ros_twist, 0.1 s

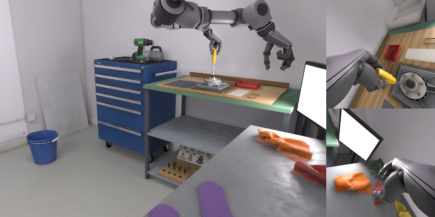R 380 -400 1120, 0 0 -100, 98 -18 0, 41, tips 15 19 124, 23 75 126, 5 75 125, -11 40 66, -27 38 59. L 436 461 1104, -2 5 -100, -99 -14 2, 20, tips 14 -28 125, 22 -63 125, 5 -62 125, -12 -43 56, -28 -40 50. Base. Camera -206 -1330 1243, 15 95 -29, 99 -15 1

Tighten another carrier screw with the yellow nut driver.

right_twist: {linear: {x: 0.000, y: 0.000, z: 0.000}, angular: {x: 0.00, y: 0.00, z: 0.00}}
right_gripper: {position: 0.042}
right_thumb: {thumb_x: 0.000, thumb_y: 0.000, thumb_z: 0.000}
right_index: {index_x: 0.000, index_y: 0.000, index_z: 0.000}
right_middle: {middle_x: 0.000, middle_y: 0.000, middle_z: 0.000}
right_ring: {ring_x: 0.000, ring_y: 0.000, ring_z: 0.000}
right_little: {little_x: 0.000, little_y: 0.000, little_z: 0.000}
left_twist: {linear: {x: 0.001, y: 0.006, z: -0.003}, angular: {x: 0.01, y: 0.00, z: 2.24}}
left_gripper: {position: 0.005}
left_thumb: {thumb_x: 0.000, thumb_y: 0.000, thumb_z: 0.000}
left_index: {index_x: 0.000, index_y: 0.000, index_z: 0.000}
left_middle: {middle_x: 0.000, middle_y: 0.000, middle_z: 0.000}
left_ring: {ring_x: 0.000, ring_y: 0.000, ring_z: 0.000}
left_little: {little_x: 0.000, little_y: 0.000, little_z: 0.000}
cmd_vel: {linear: {x: 0.000, y: 0.000}, angular: {z: 0.00}}
